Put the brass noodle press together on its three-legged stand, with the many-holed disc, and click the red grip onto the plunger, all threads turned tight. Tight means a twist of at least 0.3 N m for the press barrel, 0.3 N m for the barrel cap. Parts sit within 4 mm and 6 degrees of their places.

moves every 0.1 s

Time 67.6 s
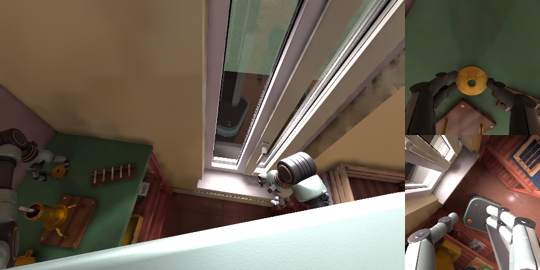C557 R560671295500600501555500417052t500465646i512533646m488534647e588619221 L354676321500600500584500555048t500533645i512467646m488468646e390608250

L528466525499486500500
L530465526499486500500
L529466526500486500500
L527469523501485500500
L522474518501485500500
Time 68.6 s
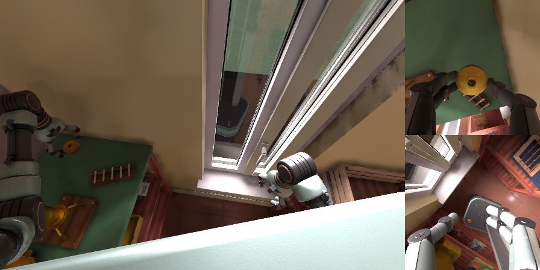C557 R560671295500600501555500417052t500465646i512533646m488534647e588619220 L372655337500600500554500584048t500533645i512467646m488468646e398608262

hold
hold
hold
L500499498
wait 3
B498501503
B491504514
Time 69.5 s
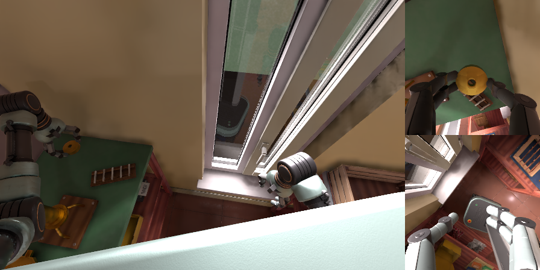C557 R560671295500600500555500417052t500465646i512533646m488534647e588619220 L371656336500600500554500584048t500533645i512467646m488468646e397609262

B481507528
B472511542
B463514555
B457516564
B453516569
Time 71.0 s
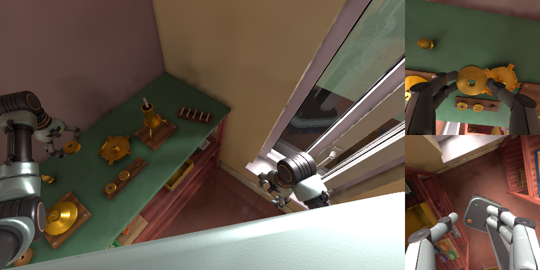C557 R560671296500600501555500417052t500465646i512533646m488534647e588619221 L372656337500600500554500584048t500533645i512467646m488468646e398609263

hold
hold
hold
hold
hold
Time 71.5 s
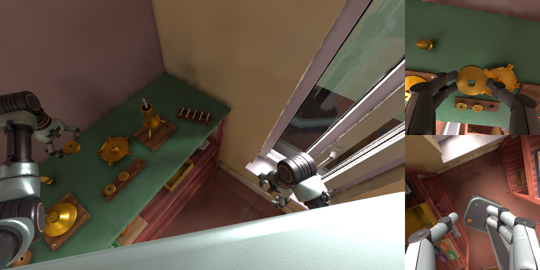C557 R560671295500600501555500417052t500465646i512533646m488534647e588619221 L371656337500600500554500584048t500533645i512467646m488468646e398609262

hold
L507498502501498500500
L514497504503495499500
L529492510507493498500
L541486517510492498500
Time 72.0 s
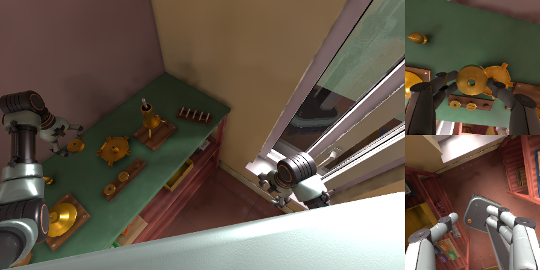C557 R560671295500600500555500417052t500465646i512533646m488534647e588619220 L378655339501600505549495587048t500533645i512467646m488468646e400611261

L546479522511492499500
L544473523509493501500
L540467525507493502500
L536463527505493502500
L533462528502493503500
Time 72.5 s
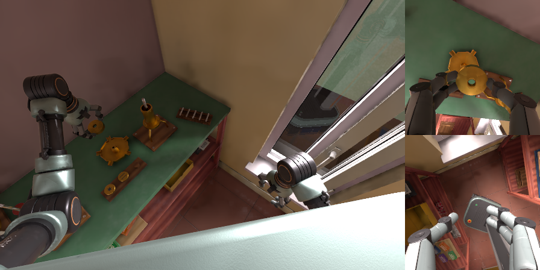C557 R560671295500600501555500417052t500465646i512533646m488534647e588619220 L399640352498598520537482591048t500533645i512467646m488468646e414614269

L533461529500493504500
L535464530497494503500
L538470530494494501500
L543478528492495499500
L548486525492496498500
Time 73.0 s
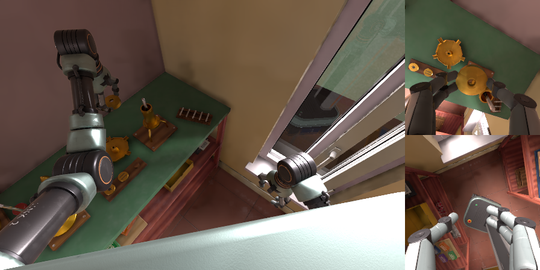C557 R560671295500600501555500417052t500465646i512533646m488534647e587619220 L419624368493599512527490596048t500533645i512467646m488468646e433599289

L550493521492497496500
L548498517493497495500
L537500510495497496500
L523501504498497497500
L510500501499498498500
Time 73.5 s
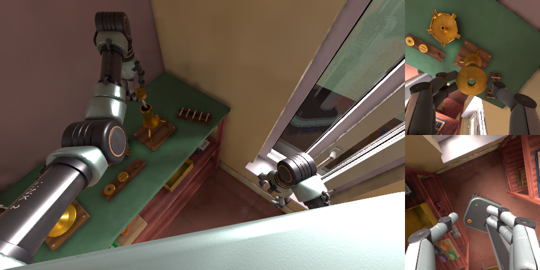C557 R559672295500600500555500417052t500465646i512533646m488534647e587619220 L439623376498600500521500598048t500533645i512467646m488468646e443585298

L502500499500499499500
hold
hold
L499498499
hold
L499502498
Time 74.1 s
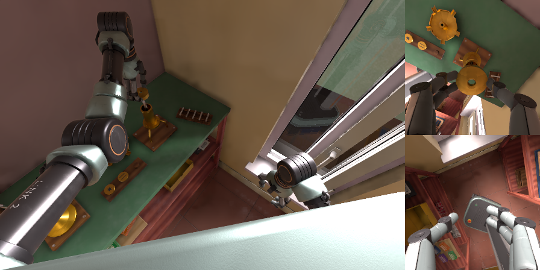C557 R560671295500600500555500417052t500465646i512533646m488534647e588619220 L441624376499600500520500598048t500533645i512467646m488468646e443584299

L498508497
L498515497
L499519498
L499522499
L500525498
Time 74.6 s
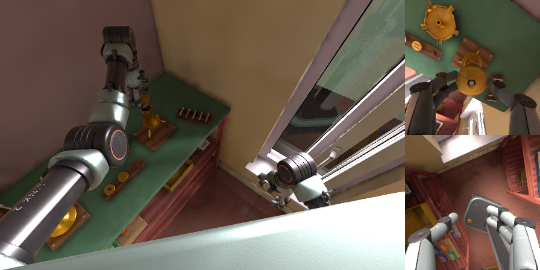C557 R560671295500600501555500417052t500465646i512533646m488534647e588619220 L441632376499600500520500598048t500533645i512467646m488468646e443587297

L500523498
L499517498
L499512499
L499509498
L499505498
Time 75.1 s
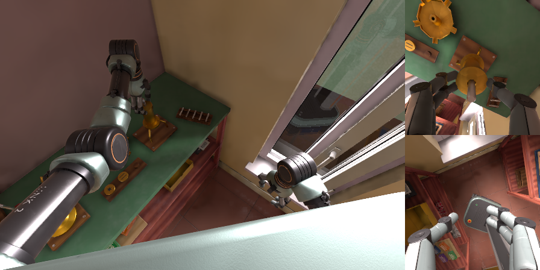C557 R559671295500600501555500417052t500465646i512533646m488534647e587619220 L441642376499600500520500598048t500533645i512467646m488468646e442589296

L499503498
hold
hold
L499503498500523499500
L499503498500546499500
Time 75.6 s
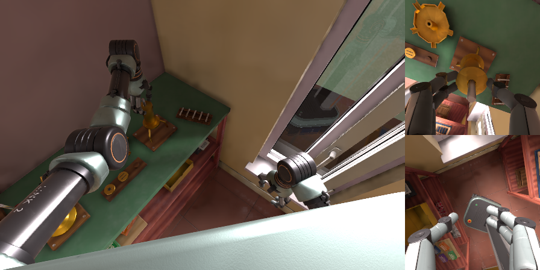C557 R559672295500600501555500417052t500465646i512533646m488534647e587619221 L441642376500600500541500591048t500533645i512467646m488468646e442589297

L499503498500557500500
L499503498500556500500
L499503498500557500500
L499503498500558499500
L499503498500558499500
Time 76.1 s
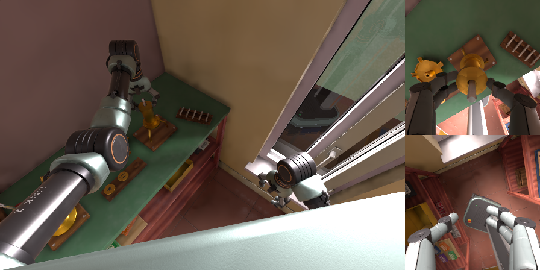C557 R559672295500600501555500417052t500465646i512533646m488534647e587619221 L441642376500600500599500511048t500533645i512467646m488468646e442589297

L499503498500558500500
L499503498500557500500
L499503498500557500500
L498503498500558499500
L498503498499559500500
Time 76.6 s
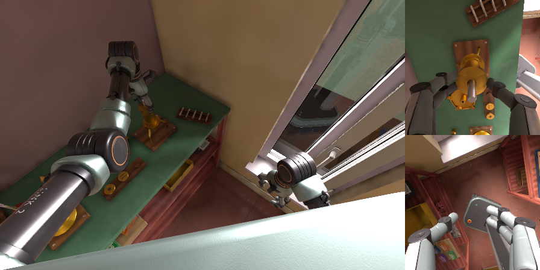C557 R559672295500600501555500417052t500465646i512533646m488534647e587619221 L441642376500600501560501420048t500533645i512467646m488468646e442590296

L499503499499558500500
L499503499500558500500
L499503499500557500500
L499503499499558500500
L499503499499558500500
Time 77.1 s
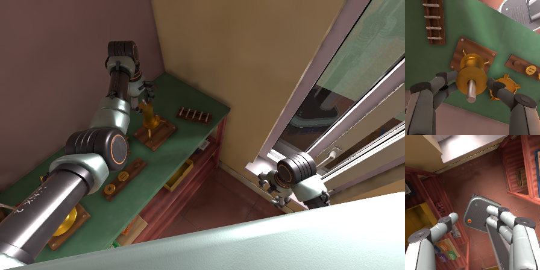C557 R559671295500600501555500417052t500465646i512533646m488534647e587619221 L440642376500600500460500408048t500533645i512467646m488468646e442590296

L499503499500557500500
L499503499500557500500
L499503499500558500500
L499503499500557501500
L499503499500558501500
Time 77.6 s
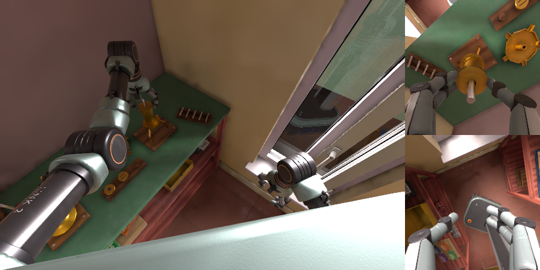C557 R559672295500600501555500417052t500465646i512533646m488534647e587619221 L440642376500600501401500487048t500533645i512467646m488468646e442590296

L500503499499558501500
L500503499499558500500
L500503499500558500500
L500503499500559500500t500475493i500521495m500521495
L500503498500559501500t500491498i500507499m500507499
